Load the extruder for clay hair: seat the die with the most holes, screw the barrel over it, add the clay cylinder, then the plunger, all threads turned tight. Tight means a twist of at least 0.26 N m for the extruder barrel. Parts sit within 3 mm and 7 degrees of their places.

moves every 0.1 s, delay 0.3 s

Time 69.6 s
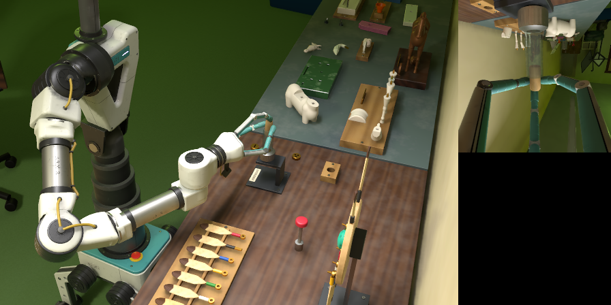C538 R530721569568503573439447559017t500485699i515509699m489506698e407728468

R499499502499504500500t500498500i501501500m498501500
R498498502500504500500t500498500i501501500m498501500
R496496499500502500500t500494500i504502500m493504500
R494494494498501501500t500497500i503502500m495503500
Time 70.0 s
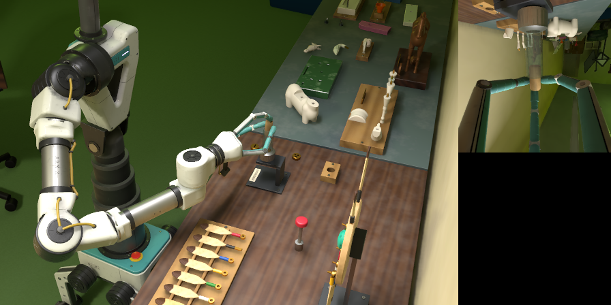C538 R530721570570503571441447561021t500483699i517510699m488507699e406727468

R492488483494500503500t500493500i507504500m491505500
R490485473490501505500t500492500i507504500m492505501
R493485467487501506500i505503500
R497488467486501507500e492428480
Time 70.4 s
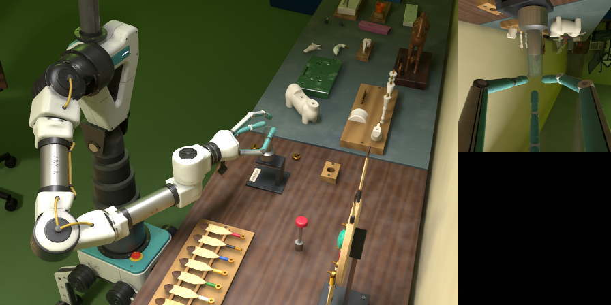C538 R529720568573504569443447563031t500478699i520512699m483510699e405725466

R501491469486500508500e494436486
R504493468484500509500e499439492
R507494466481500511500e502442495
R509494464478500512500
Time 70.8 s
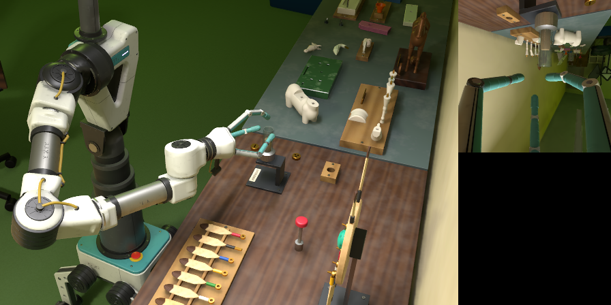C538 R527717559573516567446452569046t500470699i526515699m475514700e402702458

R512496461476499514500
R514497460474498515500
R516499460473498517500
R517501460473497517500
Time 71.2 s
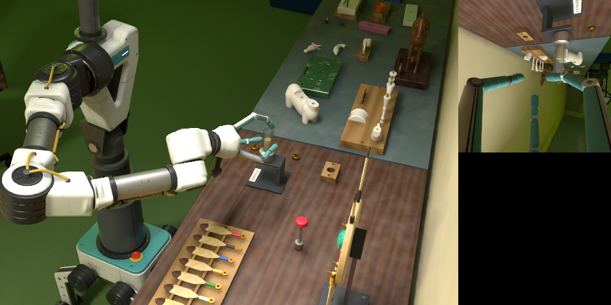C538 R529717545569540560452463580047t500470699i526515699m475515700e403681455

R518503461474497518500
R519505461474496518500
R520507462475496518500
R521511462475495518500e550472526
